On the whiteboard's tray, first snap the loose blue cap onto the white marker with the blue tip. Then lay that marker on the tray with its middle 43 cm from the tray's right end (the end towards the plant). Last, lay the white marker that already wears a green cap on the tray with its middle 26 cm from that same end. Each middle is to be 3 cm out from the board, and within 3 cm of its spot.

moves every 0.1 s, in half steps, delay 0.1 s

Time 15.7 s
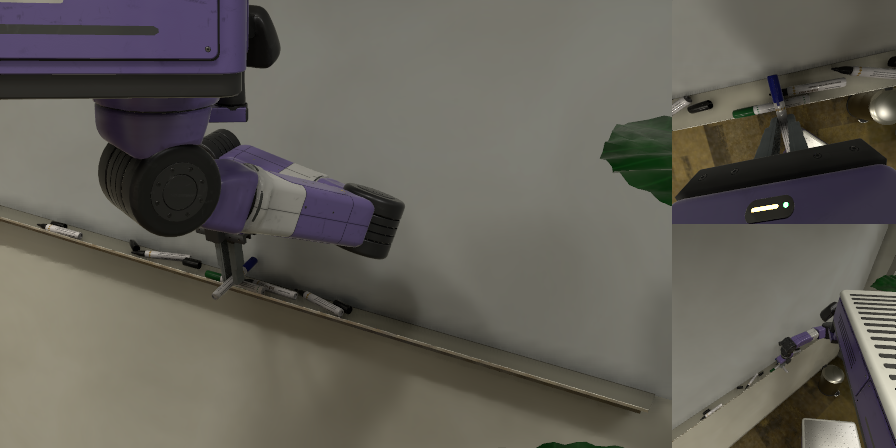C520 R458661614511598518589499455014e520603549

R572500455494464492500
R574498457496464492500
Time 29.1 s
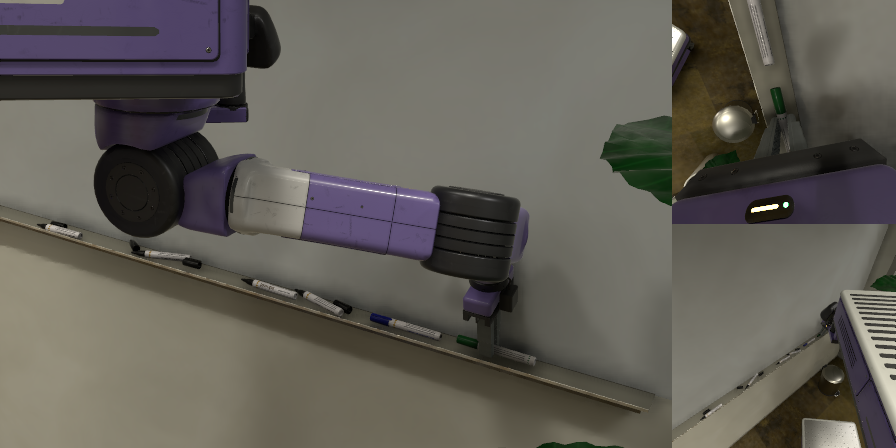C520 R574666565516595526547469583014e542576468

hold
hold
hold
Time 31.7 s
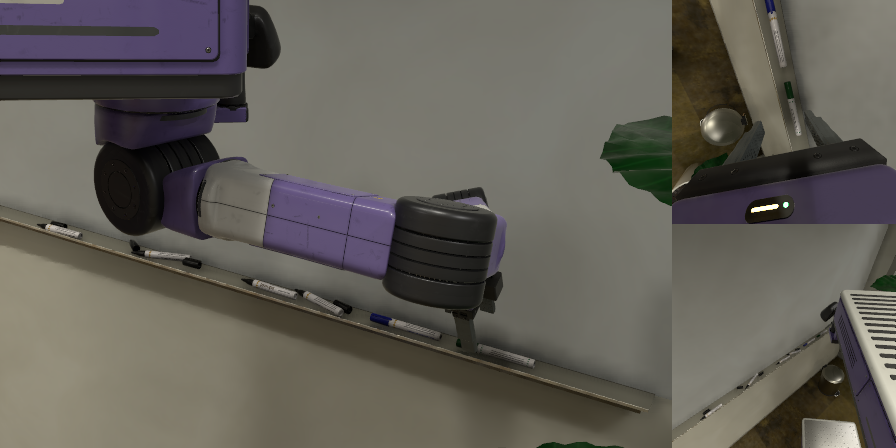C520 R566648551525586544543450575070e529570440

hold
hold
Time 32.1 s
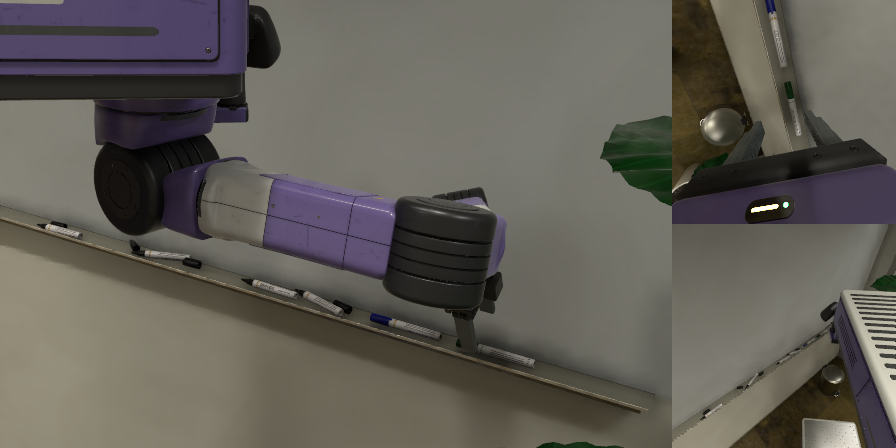C520 R565648551525586544543450575070e529570440

R500498500
hold
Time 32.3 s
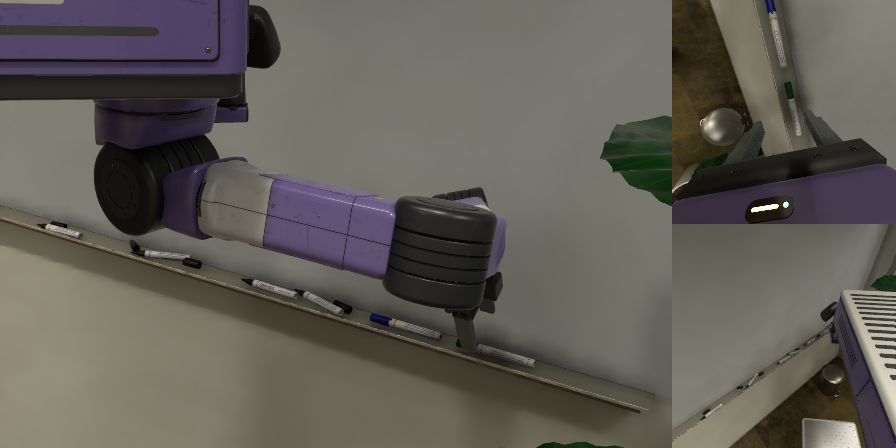C520 R565648551525586544543450575070e529570440

hold
hold
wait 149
done
